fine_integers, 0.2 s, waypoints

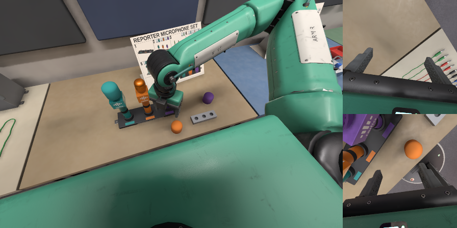R 363 -77 162, 0 -1 -100, -64 -77 1, 78. L 448 460 296, -1 0 -100, -60 80 1, 110. Base. Camera 118 -18 566, 48 -15 -86, -30 -95 0
36307,-7706,16152,29416,-10732,69,7814,44755,45978,29641,9984,-29676,-83,11000,0,0,0

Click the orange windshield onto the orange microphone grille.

34869,-10183,11894,29508,-10577,60,7815,44770,45980,29643,9986,-29680,-101,11000,8,-7,-2
